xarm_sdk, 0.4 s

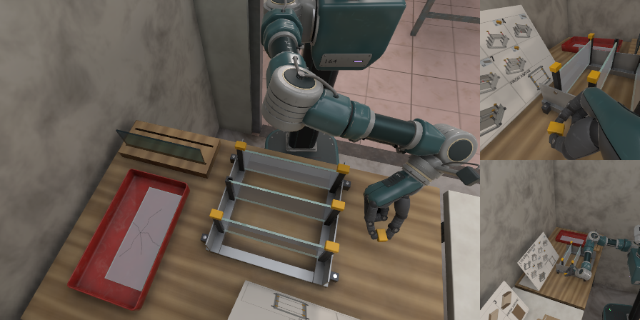R 587 54 102, 67 2 -75, 3 -100 0, 4, tips 15 33 124, 16 61 125, 6 44 65, -10 41 57, -21 40 52. Camera 766 -203 731, -48 -8 -87, -6 100 -6
arm.set_servo_cartesian([587.4, 54.1, 102.4, -179.8, -41.7, 1.6])
arm.set_gripper_position(38)
arm.move_thumb(14.9, 33.0, 124.0)
arm.move_index(15.9, 60.7, 125.3)
arm.move_middle(6.3, 43.8, 65.0)
arm.move_ring(-9.6, 41.0, 57.4)
arm.move_little(-21.3, 40.3, 52.3)

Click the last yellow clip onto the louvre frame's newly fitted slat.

arm.set_servo_cartesian([574.6, 9.1, 184.5, -179.9, -41.4, 12.0])
arm.set_gripper_position(0)
arm.move_thumb(16.2, 46.5, 120.1)
arm.move_index(17.8, 47.6, 121.1)
arm.move_middle(6.3, 44.8, 63.0)
arm.move_ring(-10.6, 42.0, 56.4)
arm.move_little(-21.1, 40.6, 51.3)
